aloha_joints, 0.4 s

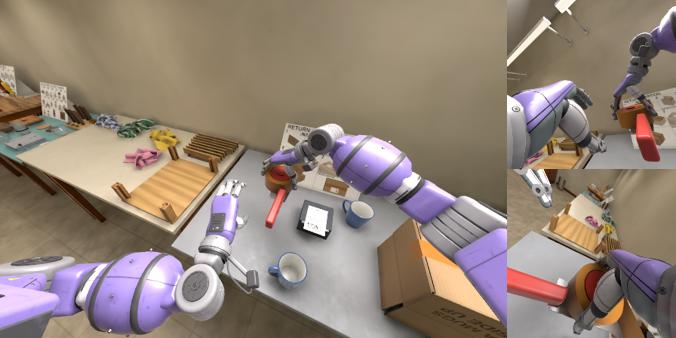R joints 71 28 -63 84 72 -63 -15, 522 -22 1020, 1 0 -100, 49 87 0, 96, tips 14 -13 122, 21 110 122, 4 107 125, -13 104 122. L joints 36 46 -82 137 -56 -84 103, 378 77 1064, 79 -20 -58, -61 -21 -76, 75, tips 15 -2 125, 21 -92 126, 4 -92 125, -12 -93 122. Torso joints 534. Base. Head 7 41. Camera 94 11 1437, 75 10 -66, 13 -99 0
[0.632, 0.795, -1.430, 2.391, -0.984, -1.466, 1.797, 0.78, 0.015, -0.002, 0.125, 0.021, -0.092, 0.126, 0.004, -0.092, 0.125, -0.012, -0.093, 0.122, 1.236, 0.486, -1.105, 1.459, 1.262, -1.092, -0.253, 1.00, 0.014, -0.013, 0.122, 0.021, 0.110, 0.122, 0.004, 0.107, 0.125, -0.013, 0.104, 0.122, 0.534, 0.000, 0.000, 0.000, 0.131, 0.720]

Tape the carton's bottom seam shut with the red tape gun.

[0.630, 0.794, -1.431, 2.389, -0.983, -1.467, 1.798, 0.79, 0.015, -0.002, 0.125, 0.021, -0.091, 0.126, 0.004, -0.092, 0.125, -0.012, -0.093, 0.122, 1.380, 0.505, -1.042, 1.517, 1.338, -1.232, -0.165, 0.95, 0.011, 0.022, 0.126, 0.020, 0.083, 0.128, 0.004, 0.094, 0.126, -0.011, 0.095, 0.124, 0.534, 0.000, 0.000, 0.000, 0.131, 0.720]
